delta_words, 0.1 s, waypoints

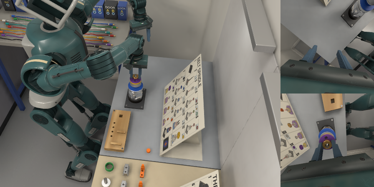R -12 930 916, 0 100 0, -100 0 10, 28. L 21 923 1176, 10 97 -24, -92 0 -38, 66. Base. Camera 1103, 1 76 65, 100 -1 0

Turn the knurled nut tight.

R right 1 up 1 tipaway 0 open 12 L right 0 ccw 1 B499500500
